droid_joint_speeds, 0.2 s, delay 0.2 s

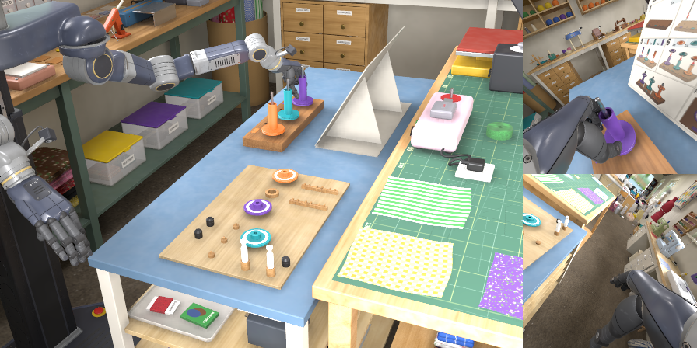R joints 43 49 -34 118 35 -115 18, 457 -257 173, 0 0 -100, 100 0 0, 96, tips 15 -12 123, 21 106 124, 4 106 125, -13 107 122, -28 104 102. L joints 88 69 -59 49 32 -55 54, 369 827 78, 30 12 -95, 0 -99 -12, 23, tips 16 -20 124, 15 -74 126, 6 -43 74, -10 -40 65, -22 -39 58. Torso joints 527. Base. Camera 1282 -827 808, -48 73 -48, 85 53 -5

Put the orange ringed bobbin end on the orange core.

[0.00, 0.00, 0.00, 0.00, 0.00, 0.00, 0.00, 0.00, 0.000, 0.000, 0.000, 0.000, 0.000, 0.000, 0.000, 0.000, 0.000, 0.000, 0.000, 0.000, 0.000, 0.000, 0.000, -0.01, 0.30, 0.19, 0.11, 0.13, -0.40, -0.11, 0.76, 0.000, 0.000, 0.000, 0.000, 0.000, 0.000, 0.000, 0.000, 0.000, 0.000, 0.000, 0.000, 0.000, 0.000, 0.000, 0.000, 0.000, 0.000, 0.00]
